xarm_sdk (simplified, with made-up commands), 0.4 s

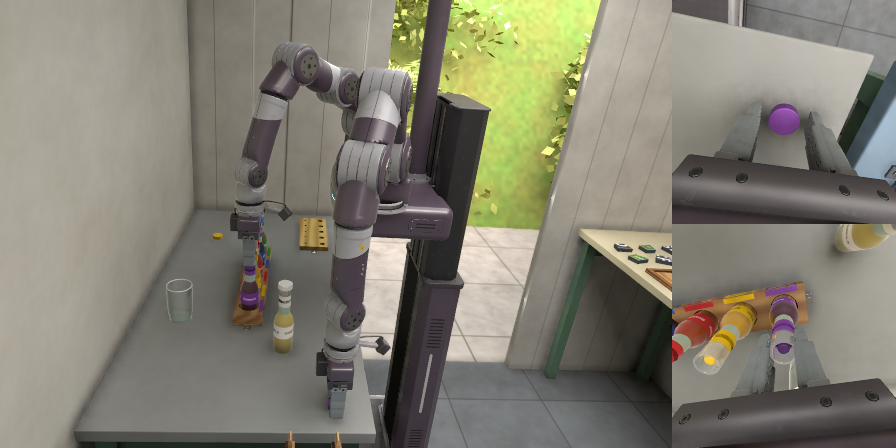R 350 96 175, 0 0 -100, 0 100 0, 25. L 140 412 14, -1 0 -100, 0 100 0, 49. Base. Camera 245 1191 744, -9 -92 -39, -99 6 8
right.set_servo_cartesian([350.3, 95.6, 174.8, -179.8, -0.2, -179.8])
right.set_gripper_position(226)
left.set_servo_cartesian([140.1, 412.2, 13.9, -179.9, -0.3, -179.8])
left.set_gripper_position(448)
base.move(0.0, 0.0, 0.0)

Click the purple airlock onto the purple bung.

right.set_servo_cartesian([350.5, 95.7, 176.3, -179.7, -0.2, -179.8])
right.set_gripper_position(452)
left.set_servo_cartesian([140.4, 412.7, 14.0, -179.9, -0.3, -179.8])
left.set_gripper_position(86)
base.move(0.0, -0.2, 0.0)
